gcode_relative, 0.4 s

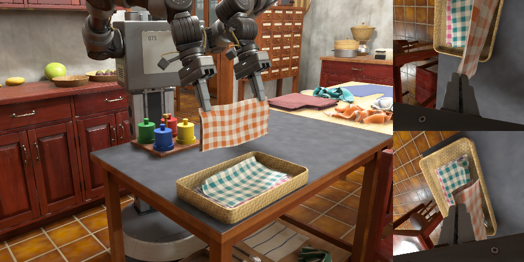R 693 -125 211, 41 5 -91, -90 -11 -42, 2. L 667 71 212, 42 6 -91, -90 -12 -42, 2. Base. Camera 1449 -532 418, -85 43 -30, 45 89 -1

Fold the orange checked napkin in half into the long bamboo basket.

T1 G91 G1 X43.2 Y-4.4 Z-7.2 A0.6 B-4.7 C2.3 S4.5
T2 G91 G1 X33.4 Y-5.0 Z-7.4 A0.7 B-4.3 C1.8 S3.8
